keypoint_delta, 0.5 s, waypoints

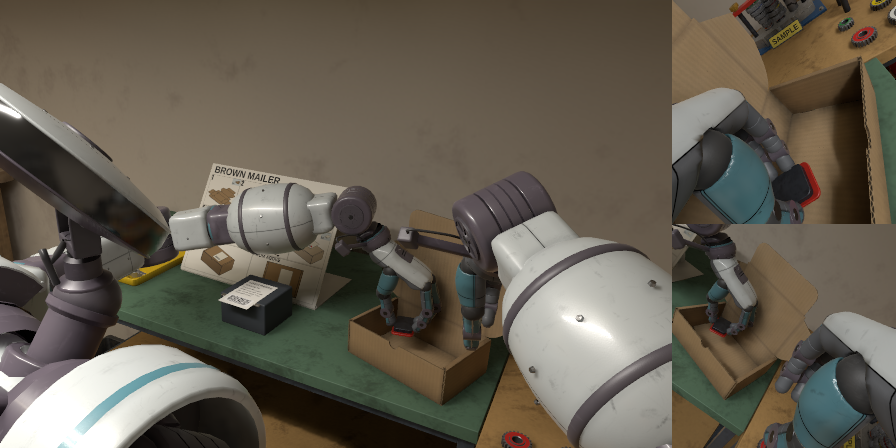R 207 385 667, 4 99 13, 34 -14 93, 36, tips 21 30 153, 30 86 155, 6 86 155. L 162 558 975, 4 100 6, -96 2 26, 32, tips 21 -29 153, 30 -81 154, 6 -81 154. Base. Camera 1470, 1 34 94, 100 -3 0

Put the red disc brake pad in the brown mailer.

R500500500498500496501499504t500500500i500500500m500500500 L500548499514501497485501505t503476494i499514496m500508497 B500500500
